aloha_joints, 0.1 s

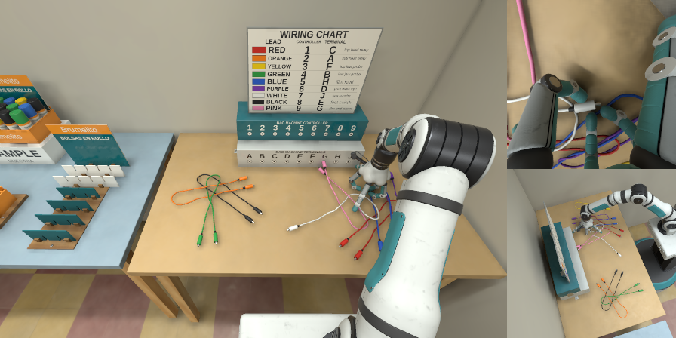R joints 24 42 87 0 51 85, 614 -252 842, 1 0 -100, -33 -94 0, 29, tips 0 -23 133, 115 -37 127, 13 18 132, -13 17 131, -114 -37 128. Torso joints 608. Base. Head 0 45. Camera 24 186 1557, 71 0 -71, 0 -100 0
[0.428, 0.726, 1.511, 0.001, 0.896, 1.483, 0.18, 0.000, -0.023, 0.133, 0.115, -0.037, 0.127, 0.013, 0.018, 0.132, -0.013, 0.017, 0.131, -0.114, -0.037, 0.128, 0.608, 0.000, 0.000, 0.000, 0.001, 0.785]

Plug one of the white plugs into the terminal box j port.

[0.428, 0.728, 1.512, 0.002, 0.895, 1.482, 0.20, 0.000, -0.024, 0.133, 0.113, -0.036, 0.129, 0.014, 0.019, 0.133, -0.015, 0.021, 0.133, -0.113, -0.037, 0.129, 0.608, 0.000, 0.000, 0.000, 0.001, 0.785]
